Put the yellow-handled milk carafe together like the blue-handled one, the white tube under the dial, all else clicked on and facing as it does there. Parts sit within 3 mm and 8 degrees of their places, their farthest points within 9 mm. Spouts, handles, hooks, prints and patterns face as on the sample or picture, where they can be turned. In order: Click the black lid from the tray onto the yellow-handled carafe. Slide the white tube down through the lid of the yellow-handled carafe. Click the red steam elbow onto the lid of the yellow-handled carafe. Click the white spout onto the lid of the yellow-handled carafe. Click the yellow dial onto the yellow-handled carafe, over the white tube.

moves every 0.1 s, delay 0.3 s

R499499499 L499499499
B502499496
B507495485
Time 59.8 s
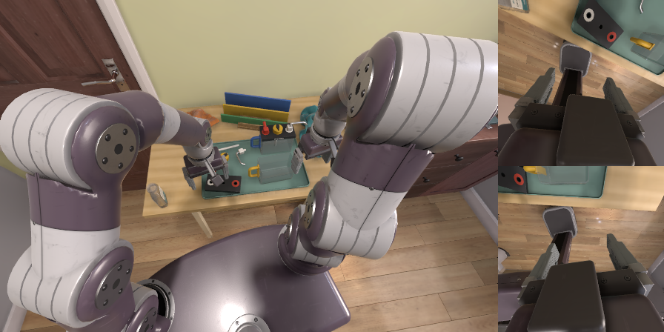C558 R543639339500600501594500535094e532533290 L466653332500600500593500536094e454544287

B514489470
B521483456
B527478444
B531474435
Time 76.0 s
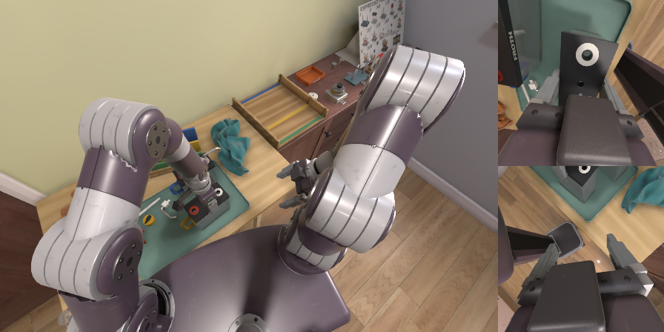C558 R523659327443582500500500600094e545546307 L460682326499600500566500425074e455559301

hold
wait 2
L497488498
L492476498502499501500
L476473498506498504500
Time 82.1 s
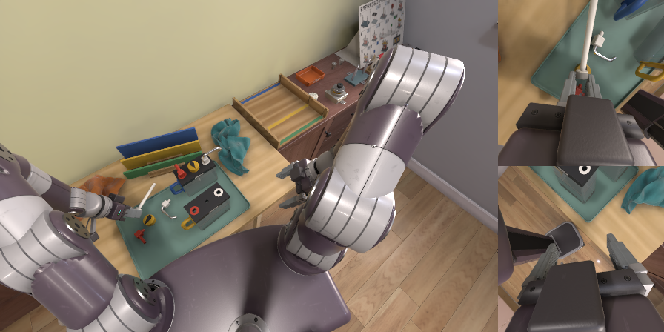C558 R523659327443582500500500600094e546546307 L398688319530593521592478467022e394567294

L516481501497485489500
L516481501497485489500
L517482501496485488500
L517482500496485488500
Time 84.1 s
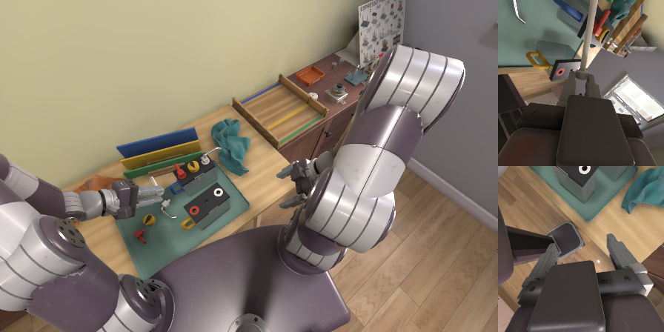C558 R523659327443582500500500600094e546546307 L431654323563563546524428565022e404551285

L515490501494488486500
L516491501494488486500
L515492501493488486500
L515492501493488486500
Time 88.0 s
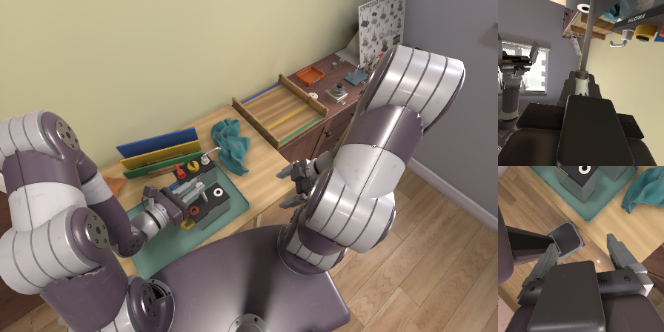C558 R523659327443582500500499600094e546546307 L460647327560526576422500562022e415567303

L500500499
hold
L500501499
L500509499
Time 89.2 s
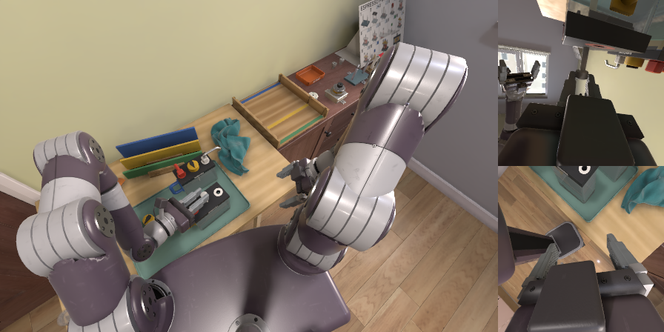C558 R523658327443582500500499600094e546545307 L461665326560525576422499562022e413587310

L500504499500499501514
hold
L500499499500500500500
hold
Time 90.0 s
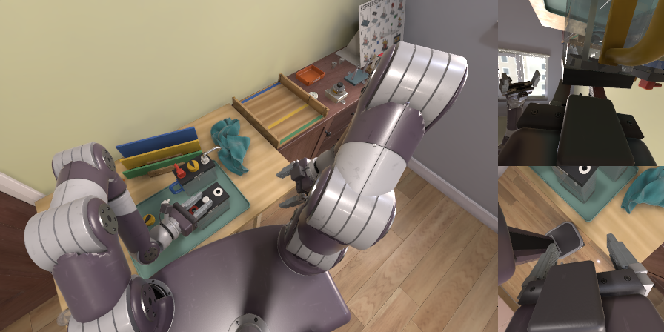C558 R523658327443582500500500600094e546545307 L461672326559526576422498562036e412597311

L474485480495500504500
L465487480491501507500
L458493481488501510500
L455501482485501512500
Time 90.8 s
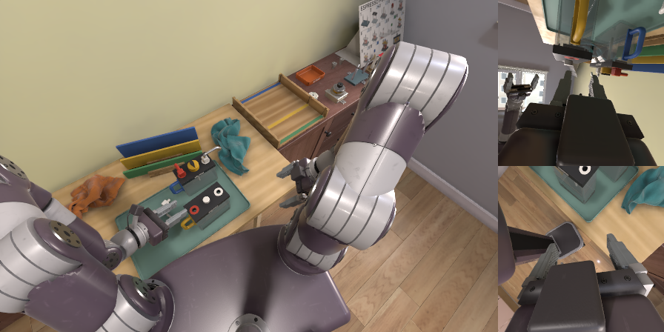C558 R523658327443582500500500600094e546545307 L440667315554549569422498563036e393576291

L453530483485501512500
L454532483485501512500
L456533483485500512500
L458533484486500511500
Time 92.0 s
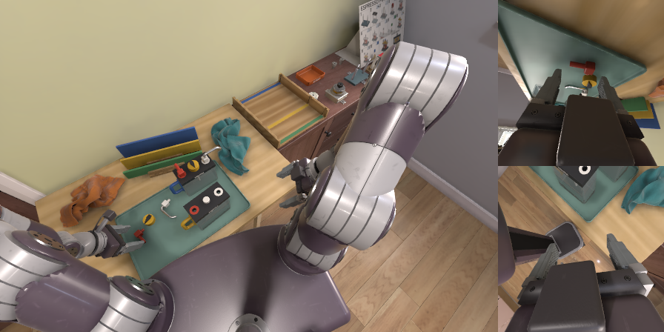C558 R523658327443582500500499600094e546545307 L397695300530589534424501565072e381575280

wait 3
L501499500
hold
L501499500
hold
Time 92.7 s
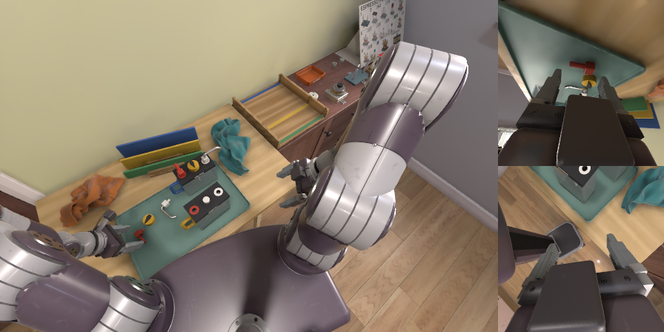C558 R523658327443582500500499600094e546545307 L397695300529590534424500565072e382575279

hold
L501508501
L502517502
L503521502
L502518501
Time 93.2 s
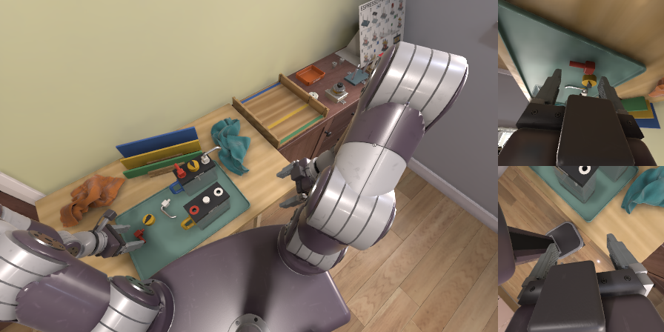C558 R523658327443582500500499600094e546545307 L397695300529590534424500565072e382574280

L501512500
L500506500
hold
L501500499
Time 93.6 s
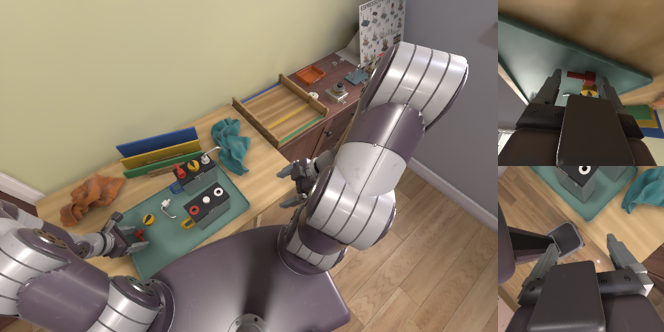C558 R524658327443582500500499600094e546545307 L398704301529589534424501565072e380582282

hold
L501499499500500500460
L500499499500500500460
L500499499500500500460
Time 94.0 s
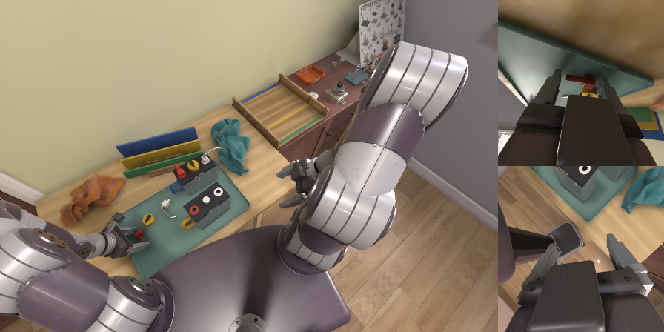C558 R523658327443582500500499600094e546545307 L398705301529589534424500565072e379584283

L501499499500500500490
L501499500500500500490
L501499500500500501490
hold
hold
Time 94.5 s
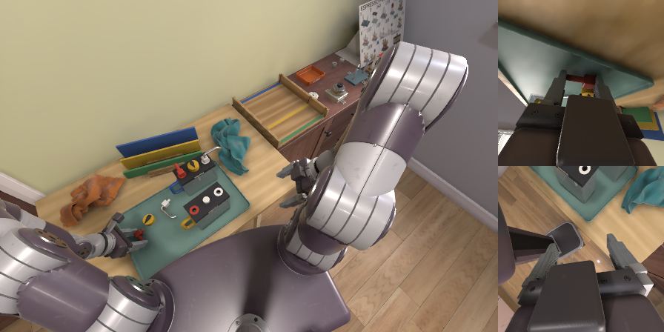C558 R523658327443582500500499600094e546545307 L398705301529590534424501565054e379584283

hold
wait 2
L502489500502503500500
L504478501503506501500
L507473502505511503500
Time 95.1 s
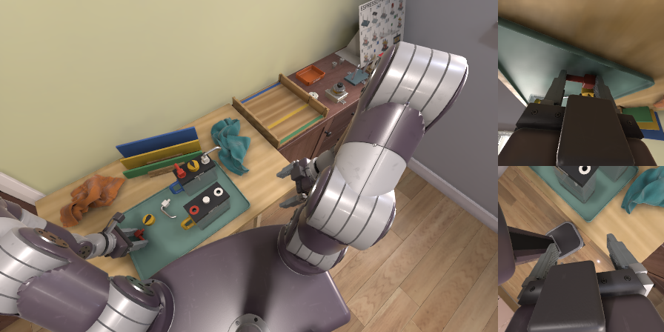C558 R523658327443582500500499600094e546545307 L398705301528590534424500565054e380584283

L510474503508515504500
L512476504509517504500
L512477503509517504500
L511477504509517505500
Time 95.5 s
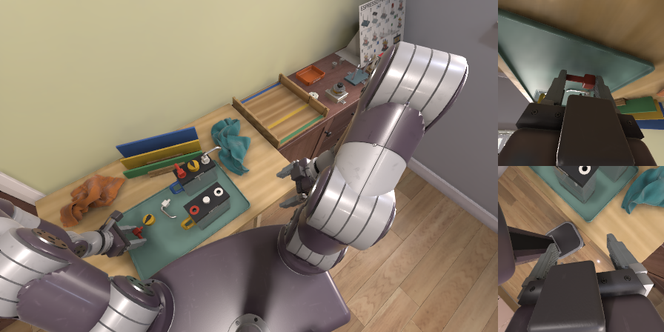C558 R523658327443582500500500600094e546545307 L399698302529589535430495571054e382577282

L511478504509517505500
L511479504509517505500
L511480504509517504500
L511482503510517505500
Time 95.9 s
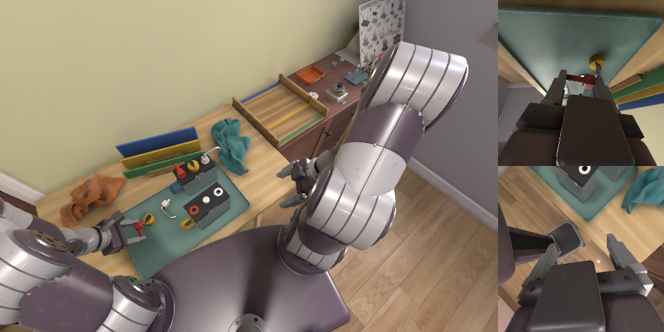C558 R523658327443582500500500600094e546545307 L404688304532586539450481584054e387569280

L511483504510517505500
L511483504510516505500
L511484504510516505500
L511485503510516505500
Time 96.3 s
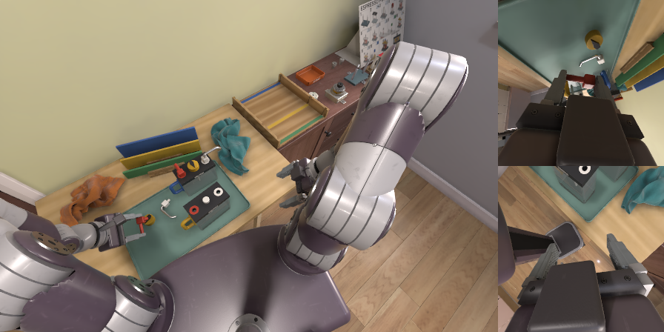C558 R523658327443582500500500600094e546545307 L408680306536583542474466590054e391563279

L511486503510516505500
L511486504511516506500
L511487504511515506500
L511488503511515506500
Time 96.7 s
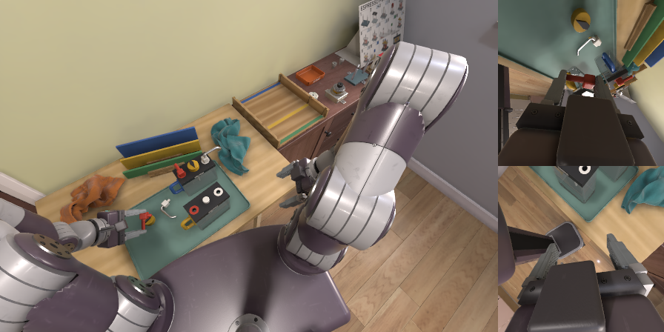C558 R523658327443582500500499600094e546545307 L413673307539580545498452588054e395558277

L511489503511515505500
L510490504511515506500
L510491504511515506500
L511492503511515506500
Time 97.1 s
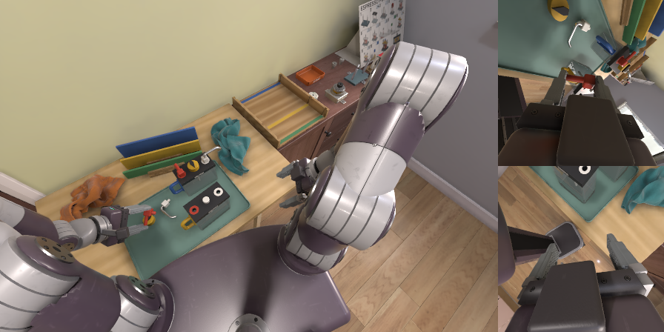C558 R523658327443582500500499600094e546545307 L417668309543576548521440577054e399555276

L511492503512515506500
L511493504512514507500
L511494504512514507500
L511495503512514507500
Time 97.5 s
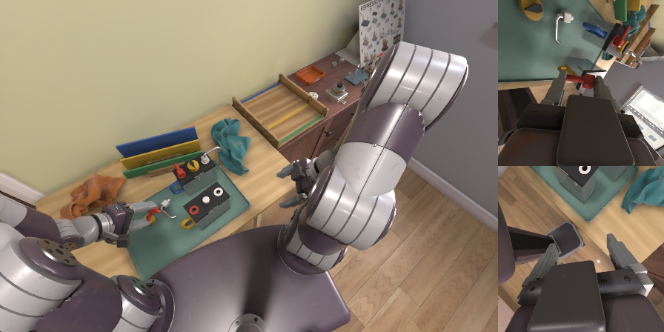C558 R523658327443582500500499600094e546545307 L422664311547572550542431559054e401554276

L511495503512514507500
L511496503512514507500
L511496503513514507500
L510497503513513507500
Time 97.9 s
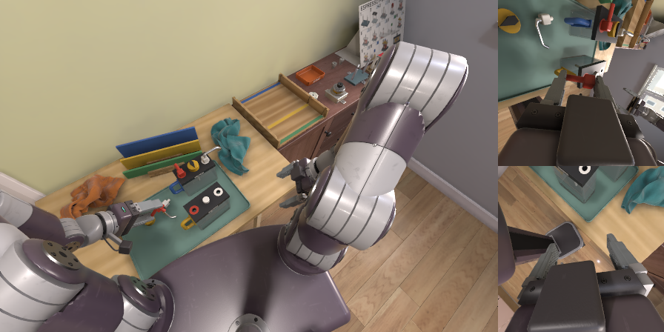C558 R523658327443582500500499600094e546545307 L426662313551568553560428536054e403554277

L510498504513512507500
L511498503513512507500
L511499503513513507500
L511499503514513507500
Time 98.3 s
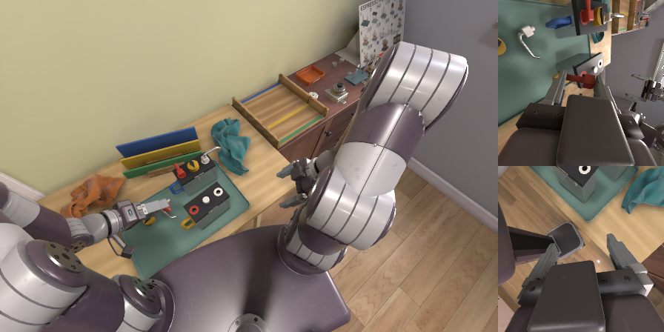C558 R523658327443582500500499600094e546545307 L430660314554564555572431510054e404555277

L511500503514512507500
L511501503514512508500
L511501503514511508500
L511502503514511508500
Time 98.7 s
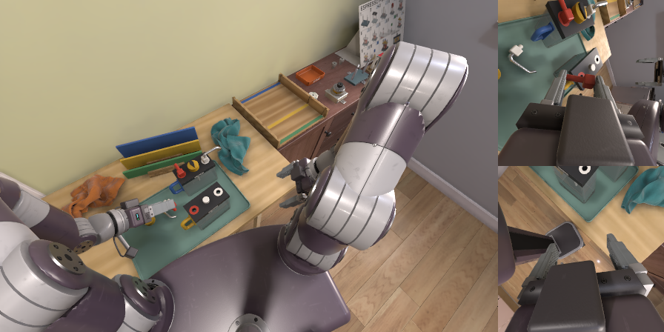C558 R523658327443582500500499600094e546545307 L435660316558559556578439483054e405558279

L510502503514511508500
L511503503514511508500
L511503503514511508500
L511504503515511508500
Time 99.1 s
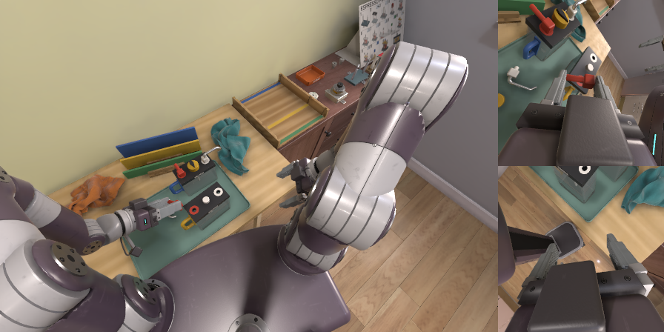C558 R523658327443582500500499600094e546545307 L439661318561554558579455459054e406561281

L510504503515510508500
L510505503515510507500
L510506503514509507500
L508509502511507506500
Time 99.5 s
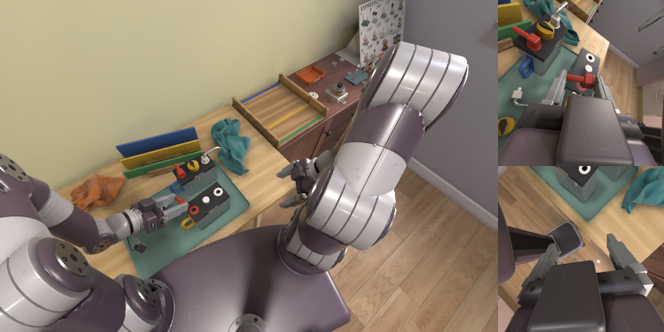C558 R523658327443582500500499600094e546545307 L444663319565549559575475439054e407566284

L506511500508505505500
L503508500
L501503499501501501500
L500500499
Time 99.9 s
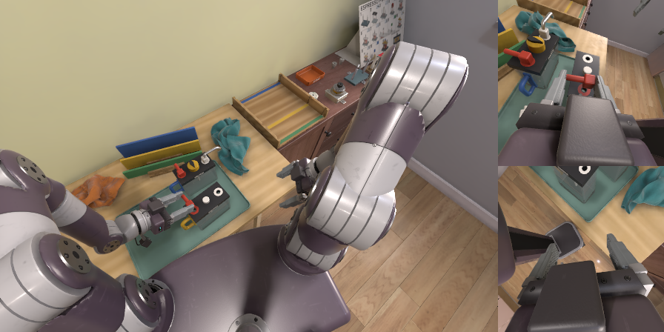C558 R523658327443582500500499600094e546545307 L448666321568544559567495426054e407572287

hold
hold
L500503499
L499506498
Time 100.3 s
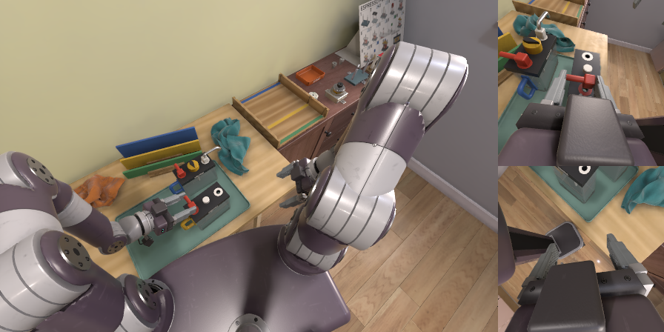C558 R523658327443582500500499600094e546545307 L449668321568543559566500424054e407574288

L499508498
L499508498
L500504499
hold
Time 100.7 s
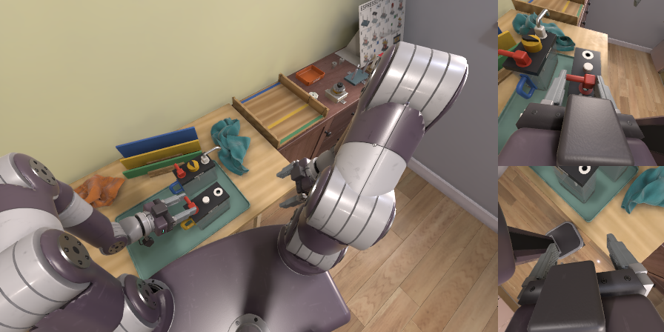C558 R523658327443582500500499600094e546545307 L449670321568543559565500424054e406576289

hold
hold
L500506499499500501500
L500512500498500502500
L500509500
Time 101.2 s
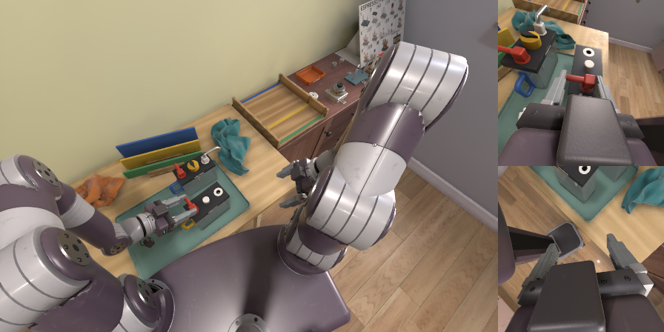C558 R523658327443582500500499600094e546545307 L449671321568543559566500425054e406578289

hold
hold
hold
L500507500498500502500
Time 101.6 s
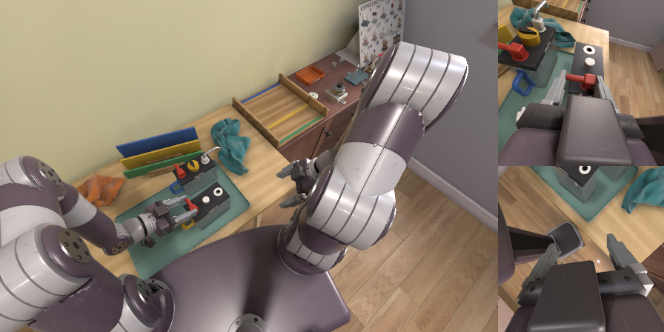C558 R523658327443582500500499600094e546545308 L448673321568544559566499425054e405580291

L500509500498500503500
hold
hold
hold
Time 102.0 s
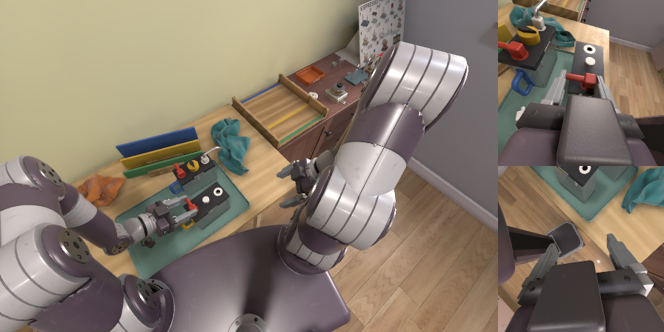C558 R523658327443582500500499600094e546545308 L448674321568544558566498425054e405580291

L500503500500500502500
L500500500501500500500
L500499500
L500500500501500500514
Le505499494
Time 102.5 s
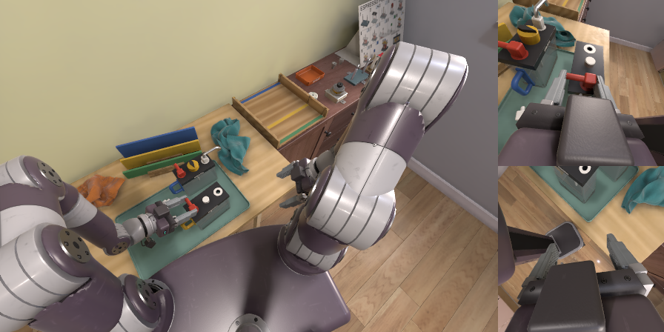C558 R523658327443582500500499600094e546545307 L448674321568544559566499425054e405580291

hold
L500500499500500501500
L500498499
L500488499
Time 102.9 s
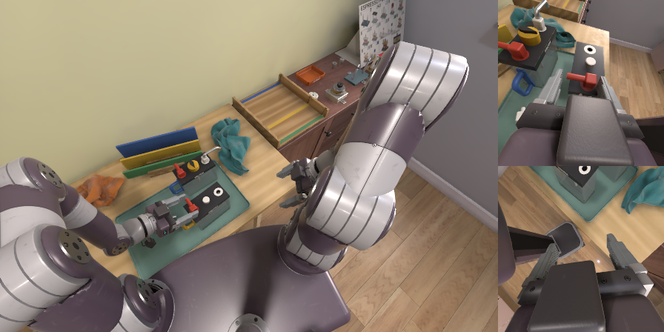C558 R523658327443582500500499600094e546545307 L449674321568543559566499425068e405580290

L501479498
L507479495
L512485491
L510492492
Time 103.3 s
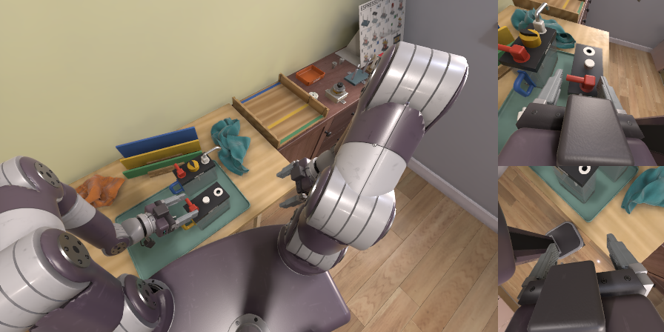C558 R523658327443582500500500600094e546545307 L449671320568544559566499425068e406578289

hold
hold
L499500500500500500460
L499499500500500500460
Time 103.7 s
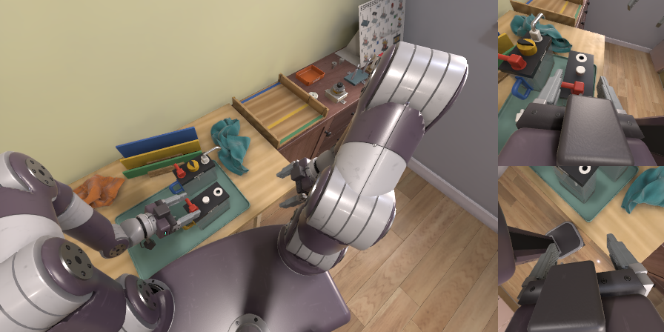C558 R523658327443582500500499600094e546545307 L452666318568544559566499425068e409572287

L500499499500500500460
L500499499500500500465
hold
hold
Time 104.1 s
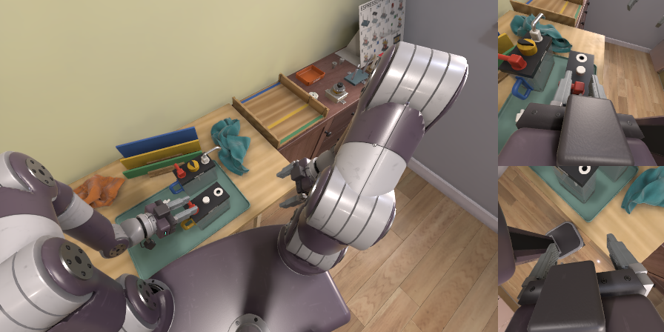C558 R523658327443582500500500600094e546545307 L452666318568544559566499425028e410572287

L500500499
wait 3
L500505499
L500511499
Re500500501 L500514500498500502500e502510503
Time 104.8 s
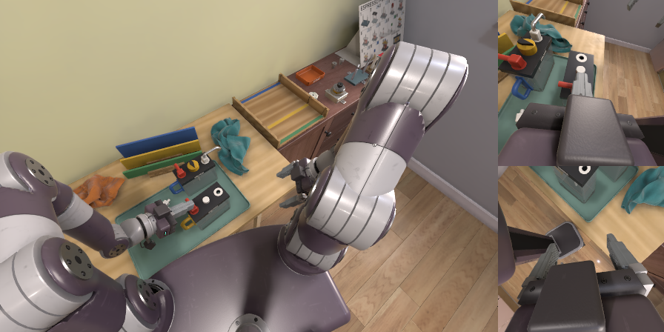C558 R523658327443582500500499600094e546545307 L452666318568544559566499425000e410572287

L500514499497500503500
L501515499
hold
L500514501496500503500
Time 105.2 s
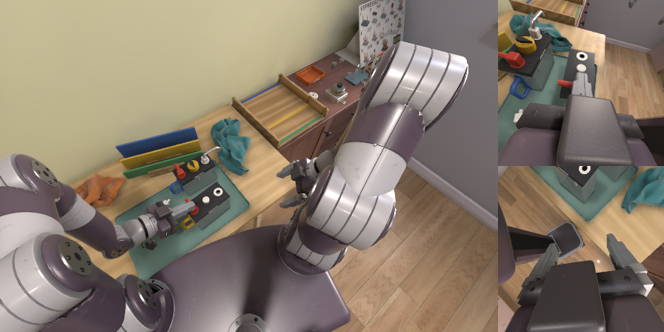C558 R523658327443582500500499600094e546545307 L452668319568544559566500425000e409574287

hold
hold
hold
L501516501
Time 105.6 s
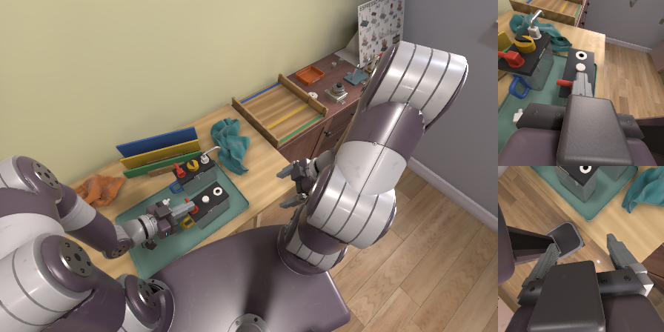C558 R523658327443582500500499600094e545545309 L451668319568543559566500425000e408575288

L501517502495500504500
hold
L500517501
hold
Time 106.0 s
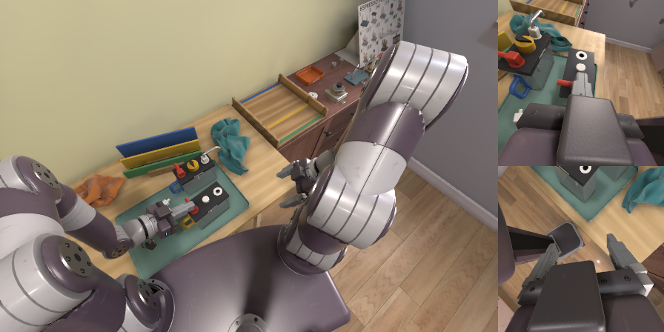C558 R523658327443582500500499600094e545545309 L451668319568543560566500425000e408575288

hold
hold
L500507501496500502500
L499498502498500501500
L494493507
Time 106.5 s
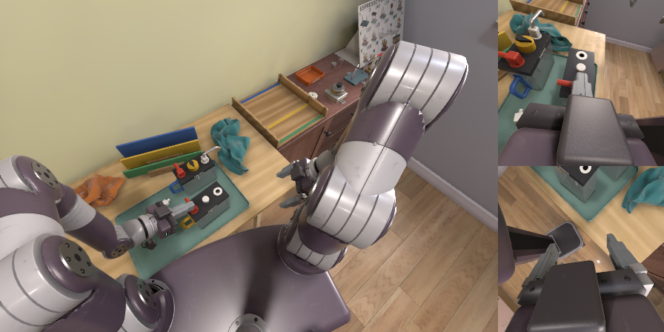C558 R523658328443582500500499600094e545545309 L451668319568543559566500425000e408575288

L489490509500501500500
L491493505
L496497501500500500540
L500500499499499500540
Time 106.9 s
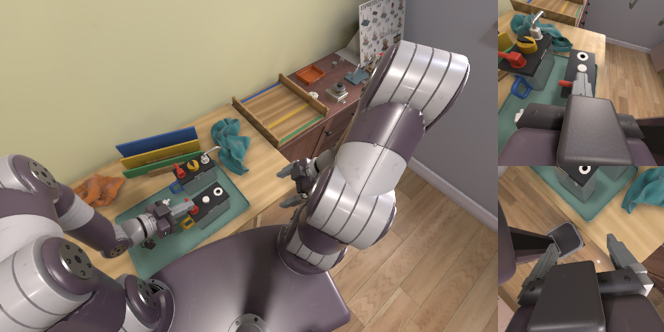C558 R523658327443582500500500600094e546545307 L451667319568544559566499425000e410573286

L500500499500500500540
L500500499500500500540
hold
hold
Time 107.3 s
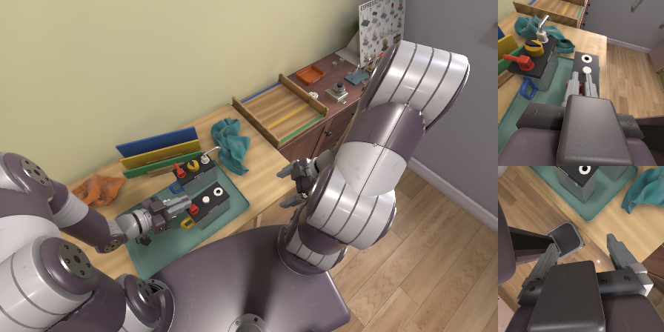C558 R523658327443582500500499600094e546545307 L449665321568544559566499425028e409571286

L500501499
L500508499
L500516499
L500520499
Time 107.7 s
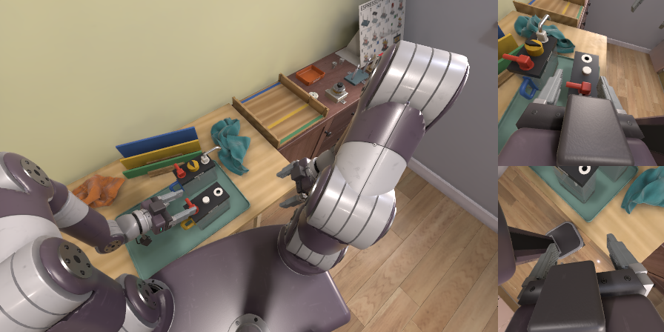C558 R523658327443582500500499600094e546545307 L449665321568544559566499425068e409571286

L500519499
L500512499
hold
hold
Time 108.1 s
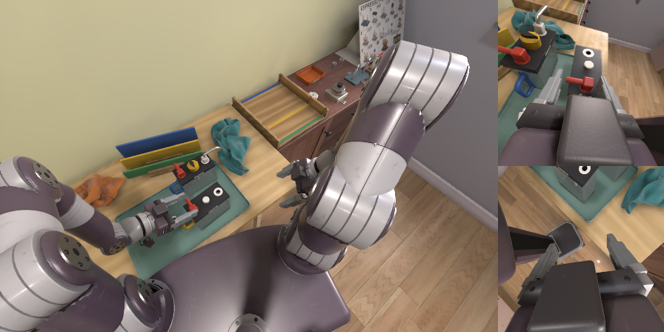C558 R523658327443582500500499600094e546545307 L449672321568543559566499425068e407577288

L500500499500500501460
L500500500500500501460
L500500500500500500460
L500500500500500500490
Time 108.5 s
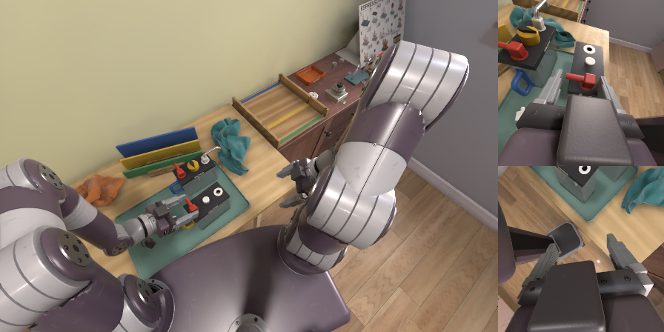C558 R523658327443582500500499600094e546545307 L449674321568543559566499425068e406580289

L500500499500500500490
L500500499500500501490
hold
hold
hold
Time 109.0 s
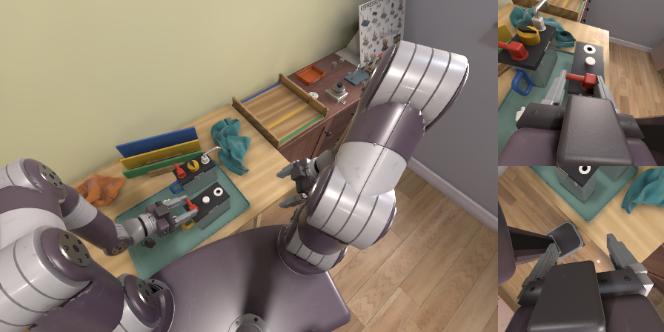C558 R523658327443582500500499600094e546545307 L448674321568544559566499425054e406580289

hold
L500497500
L500495500
L500495499
L501497498501500499500
hold
